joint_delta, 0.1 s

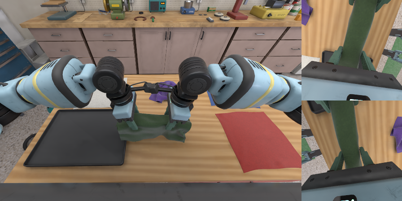R joints 103 32 -79 119 86 -88 -4, 402 -66 980, 1 19 -98, 100 -1 1, 48. L joints 101 31 -78 117 87 -87 -7, 407 58 978, -1 -21 -98, -100 2 1, 55. Torso joints 447. Base. Head 0 49. Camera 169 0 1358, 66 0 -75, 0 -100 0

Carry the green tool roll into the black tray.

R500500501501503501496496 L501500501500498501505495 B501506500
